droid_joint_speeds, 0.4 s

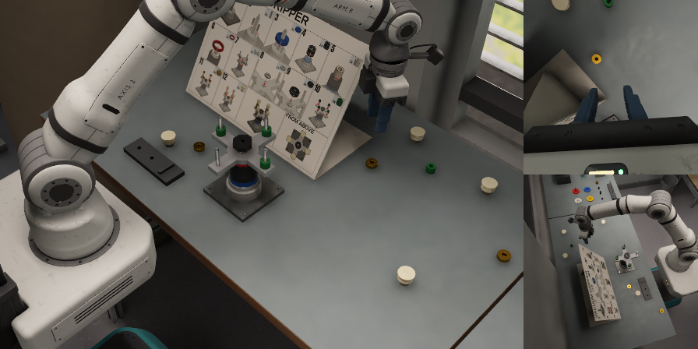R joints 26 37 82 0 64 6, 603 -266 169, -3 2 -100, -54 -84 0, 37. Torso joints 517. Base. Camera -301 -833 1068, 50 49 -71, 70 -72 0

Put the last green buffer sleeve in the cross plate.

[0.05, 0.59, -0.79, 0.00, 0.15, -0.20, 0.66, 0.000, 0.000, 0.000, 0.000]
